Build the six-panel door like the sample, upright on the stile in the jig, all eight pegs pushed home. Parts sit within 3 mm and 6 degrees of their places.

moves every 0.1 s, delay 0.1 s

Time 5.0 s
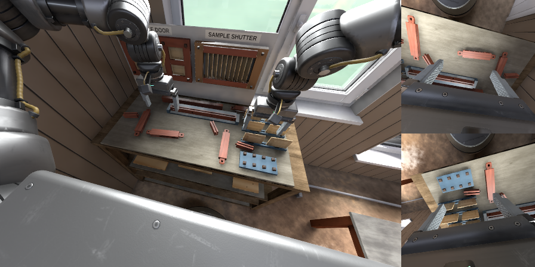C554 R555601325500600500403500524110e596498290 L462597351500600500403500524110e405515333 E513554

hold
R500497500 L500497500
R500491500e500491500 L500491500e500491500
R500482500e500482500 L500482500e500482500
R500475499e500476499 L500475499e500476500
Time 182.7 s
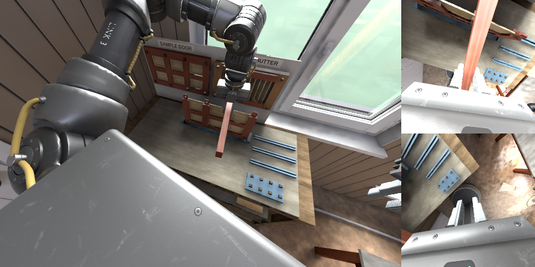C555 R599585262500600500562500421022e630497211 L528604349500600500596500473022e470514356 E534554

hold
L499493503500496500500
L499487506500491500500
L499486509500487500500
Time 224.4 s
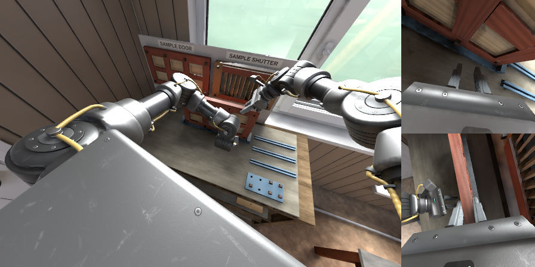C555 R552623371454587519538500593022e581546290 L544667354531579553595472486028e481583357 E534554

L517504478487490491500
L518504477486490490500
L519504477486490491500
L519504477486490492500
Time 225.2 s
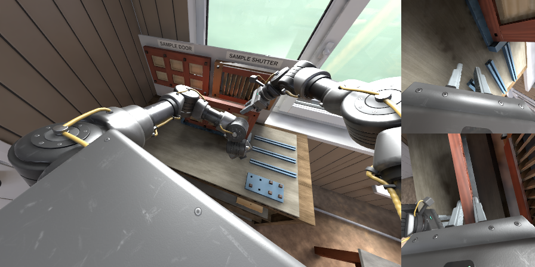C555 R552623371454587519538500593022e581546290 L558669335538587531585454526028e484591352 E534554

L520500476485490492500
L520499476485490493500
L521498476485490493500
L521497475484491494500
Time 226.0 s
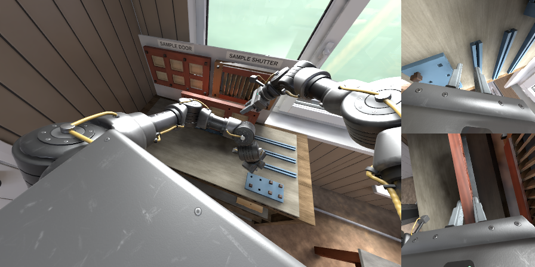C555 R552623371454587519538500593022e581546290 L575667314550587504563461568028e487600346 E534554

L522493476484491494500e505509491
L522492476483492495500
L522491477483492495500
L521492478483492495500
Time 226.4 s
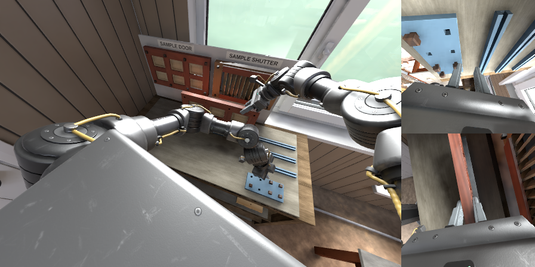C555 R552623371454587519538500593022e581546290 L584664303556582490551475583028e490604341 E534554

L521492478483493495500
L521493481485494495500
L518495484487494496500
L514500488489496497500
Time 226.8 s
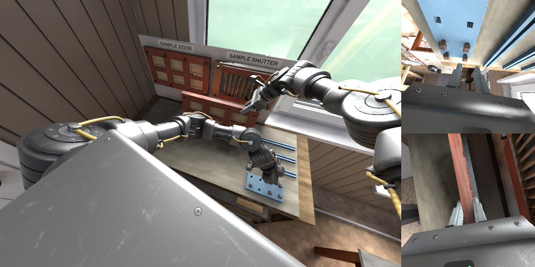C555 R552623371454587519538500593022e581546290 L593660294563575478541492591028e491609336 E534554

L510504492492497498500
L505504496496498499500
hold
hold
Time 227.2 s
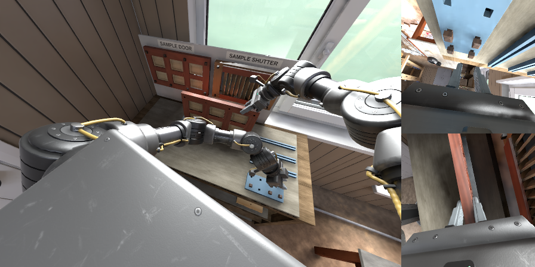C555 R552623371454587519538500593022e581546290 L596661291566571474537500593028e492613332 E534554

hold
L500510502500501499500
L500518502
L500521502500501500500
L501518501
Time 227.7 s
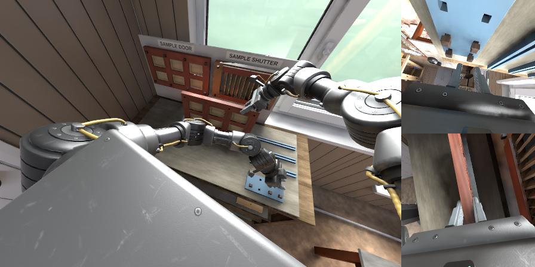C555 R552623371454587519538500593022e581546290 L596666291566570474538500593028e491615331 E534554

L501511501
L500504501
hold
L500501501500500500472
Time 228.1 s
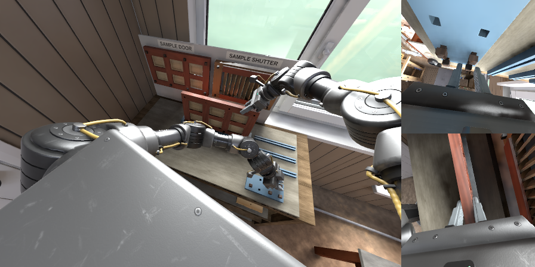C555 R552623371454587519538500593022e581546290 L596669291566570473538500592028e491616330 E534554

hold
hold
hold
hold
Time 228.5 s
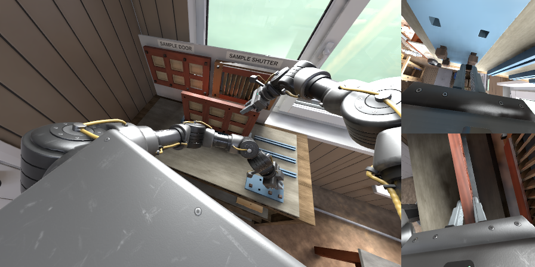C555 R552623371454587519538500593022e581546290 L596669291566570473538499592013e491616330 E534554

hold
L500488501
L499476502501500501500e503487511
L494471505506503502500
L489473507511507504500
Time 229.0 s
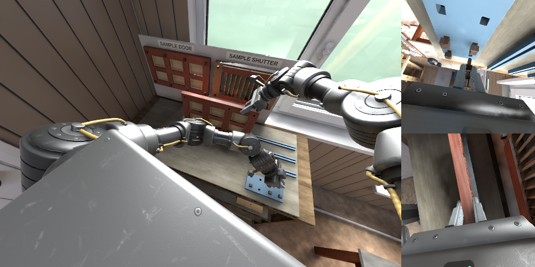C555 R552623371454587519538500593022e581546290 L595663291565571474538498592013e491614332 E534554

L487479509514509505500
L486486511516509506500
L486492512516509506500
L486495514516510506500
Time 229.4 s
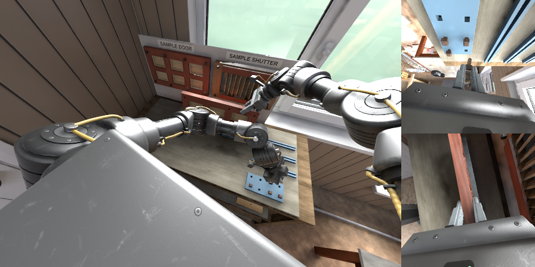C555 R552623371454587519538500593022e581546290 L590655295558580483550482585013e495604338 E534554

L486497515516510506500
L487498516516510505500
L487499516516510505500
L487500518515509506500
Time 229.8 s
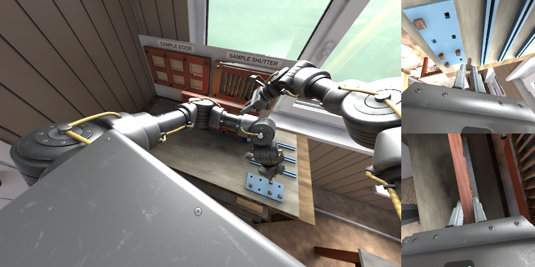C555 R552623371454587519538500593022e581546290 L583653302549587496564466569013e499594342 E534554

L487501518515510506500
L487502519515510506500e508481504
L488503520516510506500e509477505
L488503520515510506500e510475504
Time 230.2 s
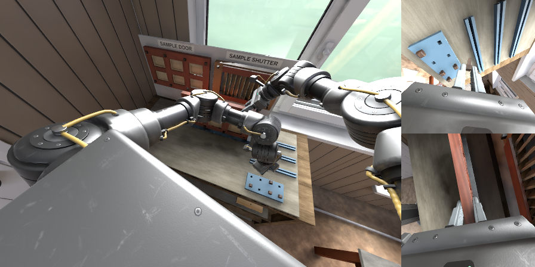C555 R552623371454587519538500593022e581546290 L578653308543590508575459552013e502588343 E534554

L488503520515510506500e510476502
L488504521515510507500e511473502
L489505522515511507500e509479500
L490506522514510507500e507486499
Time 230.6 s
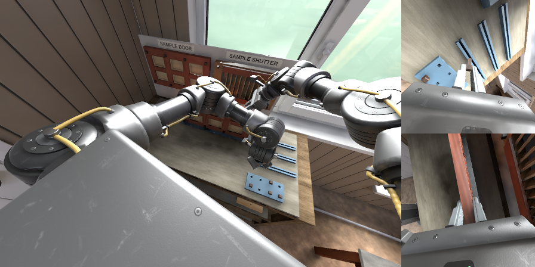C555 R552623371454587519538500593022e581546290 L573655316538590522585457531013e506578344 E534554

L490506523514510507500e508485498
L491506523514510507500e510484496
L491507523514511507500e508488496
L491508523514511508500
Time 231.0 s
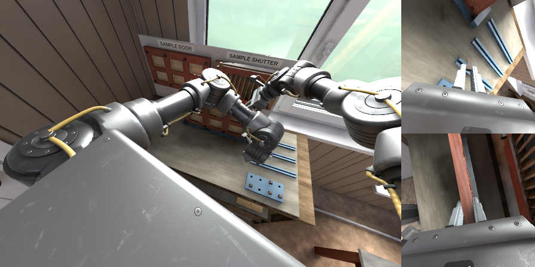C555 R552623371454587519538500593022e581546290 L569657326533588535592461509013e509571344 E534554

L491508524514510508500
L492509524514510508500
L492510525514510508500
L493511525514510508500
